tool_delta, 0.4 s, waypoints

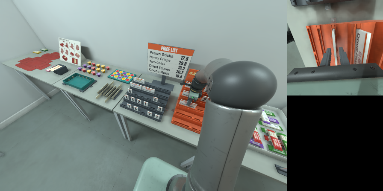R 321 534 432, 0 100 0, 41 0 91, 22. Base. Camera 684, 0 73 68, 100 0 0

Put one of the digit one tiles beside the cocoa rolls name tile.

R544488465499501501500 B500500500
